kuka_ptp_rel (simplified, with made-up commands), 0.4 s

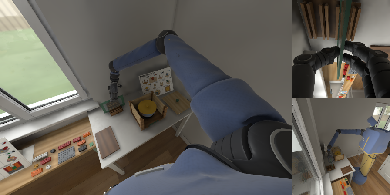R joints 94 17 -123 76 -44 25 -33, 870 14 170, -10 34 -94, -99 -17 5, 1, tips 0 -13 176, 15 11 177, -15 11 178. Torso joints 918. Base. Head -23 47. Camera 133 -36 912, 62 -27 -74, -40 -92 0

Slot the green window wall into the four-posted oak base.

PTP_REL {A1 4.89, A2 1.43, A3 1.19, A4 3.71, A5 -2.41, A6 1.76, A7 1.98}
GRIP(0.0)
SET_torso({t1 0.9})
